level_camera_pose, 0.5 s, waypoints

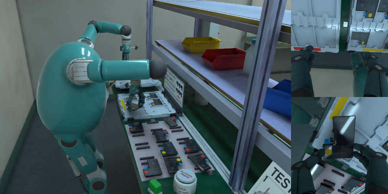R -49 651 1329, 1 100 1, 63 -2 77, 71, tips 0 -46 145, 12 42 147, -12 41 146. L -126 498 1678, 0 100 1, 23 1 -97, 126, tips 0 75 145, 12 -74 147, -12 -74 147. Base. Camera 709, 1 40 91, 100 -1 0
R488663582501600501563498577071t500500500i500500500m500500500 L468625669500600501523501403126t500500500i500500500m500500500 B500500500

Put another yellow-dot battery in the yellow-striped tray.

R485665605509599496597492524056t500510499i500493499m500493499 L468624669500600501523501403126t500500501m500501500
